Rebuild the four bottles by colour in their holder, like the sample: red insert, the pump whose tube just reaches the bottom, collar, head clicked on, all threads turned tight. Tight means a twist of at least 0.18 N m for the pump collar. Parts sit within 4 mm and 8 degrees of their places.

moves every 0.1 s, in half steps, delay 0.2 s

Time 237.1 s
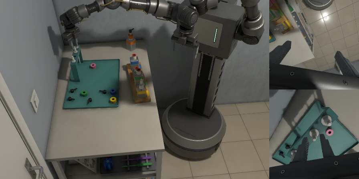C544 R389776632500600501556500583029e456700646 L554722543500600500585500447110e622643567

R500520500
R500506500
hold
hold
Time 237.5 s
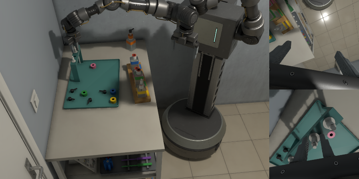C544 R389781632500600501556500583029e455702647 L554722543500600500585500447110e622643567

R502498500500498500481
hold
R500500500
hold
hold
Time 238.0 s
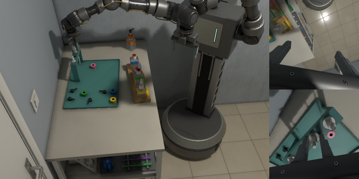C544 R389781632500600501555500584013e455702647 L554722543500600500585500447110e622643567

hold
R500494500500500500497
R500470500500500500497
R500440500500500500497
R502408500500500500506e515470475
